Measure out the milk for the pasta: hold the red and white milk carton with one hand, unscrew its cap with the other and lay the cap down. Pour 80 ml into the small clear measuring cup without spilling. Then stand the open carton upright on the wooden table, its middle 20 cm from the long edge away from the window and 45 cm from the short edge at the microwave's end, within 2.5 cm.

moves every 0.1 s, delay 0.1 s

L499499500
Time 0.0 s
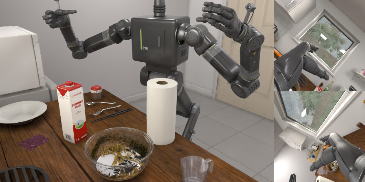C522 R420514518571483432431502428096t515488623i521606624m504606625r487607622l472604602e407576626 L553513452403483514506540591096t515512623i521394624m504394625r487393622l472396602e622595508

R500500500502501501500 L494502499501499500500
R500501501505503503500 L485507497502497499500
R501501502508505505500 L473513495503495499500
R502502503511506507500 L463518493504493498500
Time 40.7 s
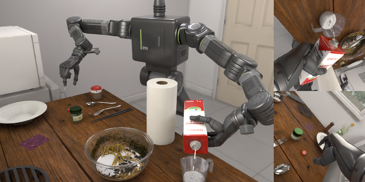C522 R415599531488597478457475413034t515513625i515581625m506543574r490540566l479539559e403540635 L545601421416506554493400501061t516492624i521415626m504416626r487417622l472418609e598565473

hold
hold
hold
hold
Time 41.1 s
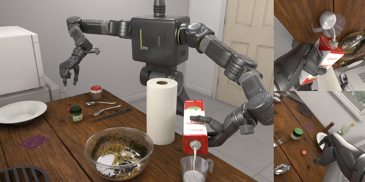C522 R415599531488597478457475413034t515513625i515581625m506543574r490540566l479539559e403540635 L545601421416506554493400501061t516492624i521415626m504416626r487417622l472418609e598565473

hold
hold
hold
hold
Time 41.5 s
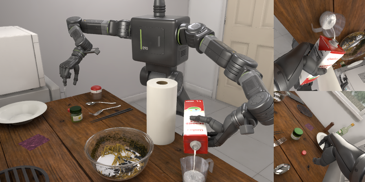C522 R415599531488597478457475413034t515513625i515581625m506543574r490540566l479539559e403540635 L545601421416506554493400501061t516492624i521415626m504416626r487417622l472418609e598565473

hold
L500499501499500500500
L501503502493500501500
L501508503487500502500
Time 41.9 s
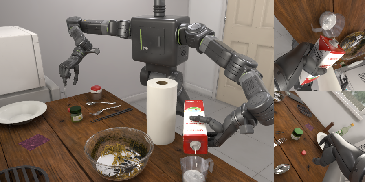C522 R415599531488597478457475413034t515513625i515581625m506543574r490540566l479539559e403540635 L545602421416508554493400504061t516492624i521415626m504416626r487417622l472418609e600565473

L501508503486500502500
L500506502488500502500e519499509
hold
R499499501
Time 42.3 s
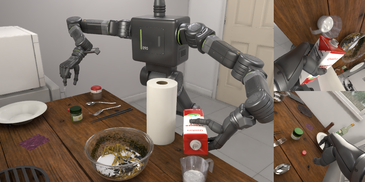C522 R416598531488597478457475413034t515513625i515581625m506543574r490540566l479539559e403540635 L545606421416514553496402520061t515492624i521416626m504416626r487417622l472418609e607566477

L500498501
hold
hold
hold
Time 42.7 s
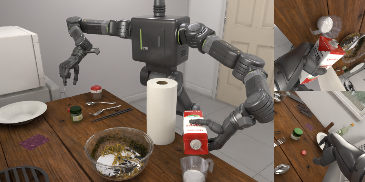C522 R415598531488597478457475413034t515513625i515581625m506543574r490540566l479539559e403540635 L545606421416514552496402520061t515492624i521416626m504416626r487417622l472418609e608566477

hold
hold
hold
hold
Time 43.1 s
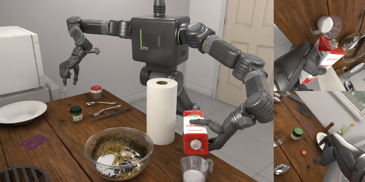C522 R415598531488597478457475413034t515513625i515581625m506543574r490540566l479539559e403540635 L545606421416514552496402520061t515492624i521416626m504416626r487417622l472418609e608566477

hold
hold
hold
hold
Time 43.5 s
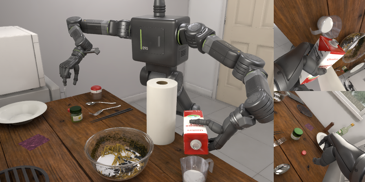C522 R415598531488597478457475413034t515513625i515581625m506543574r490540566l479539559e403540635 L545606421416514552496402520061t515492624i521416626m504416626r487417622l472418609e608566477

hold
hold
hold
hold
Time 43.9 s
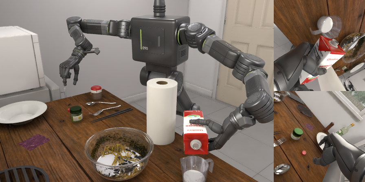C522 R415598531488597478457475413034t515513625i515581625m506543574r490540566l479539559e403540635 L545606421416514552496402520061t515492624i521416626m504416626r487417622l472418609e608566477

hold
hold
hold
hold
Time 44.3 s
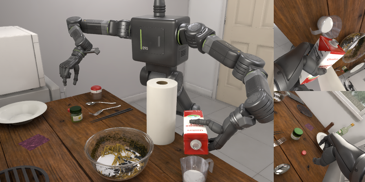C522 R415598531488597478457475413034t515513625i515581625m506543574r490540566l479539559e403540635 L545606421416514552496402520061t515492624i521416626m504416626r487417622l472418609e608566477

hold
hold
hold
hold
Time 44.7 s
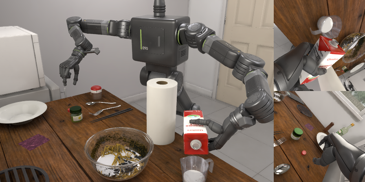C522 R415598531488597478457475413034t515513625i515581625m506543574r490540566l479539559e403540635 L545606421416514552496402520061t515492624i521416626m504416626r487417622l472418609e608566477

hold
hold
hold
hold
